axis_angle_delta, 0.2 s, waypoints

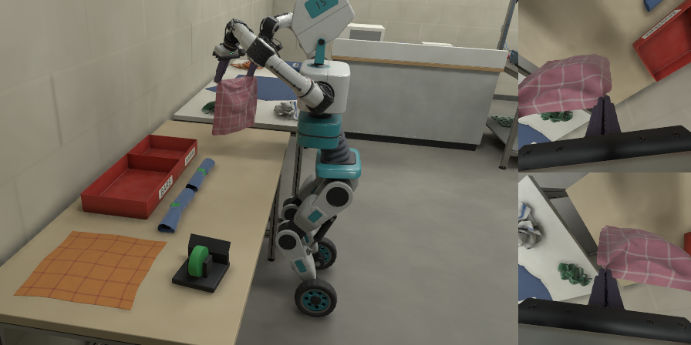R 394 -158 316, 35 -23 -91, 54 84 0, 3. L 512 26 316, 36 -23 -91, 54 84 0, 2. Base. Camera 43 1951 770, 12 -90 -42, -99 -16 5

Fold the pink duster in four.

right position: 0.0 0.0 0.0; gripper: 0.6
left position: 0.0 0.0 -0.1; gripper: 0.2
base: 0.0 0.0 0.0
